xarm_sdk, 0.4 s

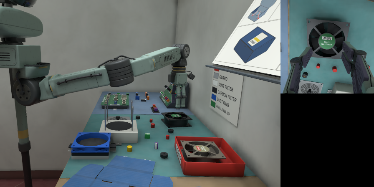R 843 146 109, 0 0 -100, 23 -97 0, 67. Base. Camera 592 -880 366, 7 98 -21, 100 -6 3
arm.set_servo_cartesian([843.3, 145.6, 109.2, -179.9, -0.1, 13.2])
arm.set_gripper_position(475)
base.move(0.0, 0.0, 0.0)

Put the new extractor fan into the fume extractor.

arm.set_servo_cartesian([844.9, 147.7, 82.6, -179.9, -0.1, 9.7])
base.move(0.0, 0.1, 0.0)
